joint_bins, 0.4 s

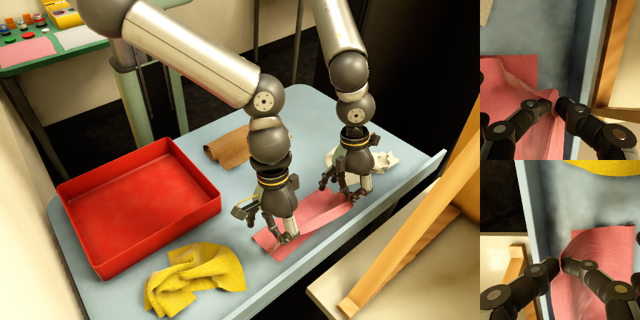R joints 88 1 -127 47 -51 11 -34, 723 -85 106, 24 -1 -97, -97 0 -24, 0, tips 0 -9 144, 23 77 145, 0 8 146, -23 78 145. L joints 85 6 -126 45 -49 10 -41, 734 141 83, 25 0 -97, 97 1 25, 0, tips 0 4 145, 23 -77 145, 0 -11 149, -23 -78 145. Torso joints 820. Base. Camera 984 -375 714, -58 41 -70, 60 80 -2

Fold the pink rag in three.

126 127 127 125 130 127 128 1 128 128 128 128 128 128 128 128 128 128 128 128 126 126 127 125 130 127 127 0 128 128 128 128 128 128 128 128 128 128 128 128 128 128 128 128
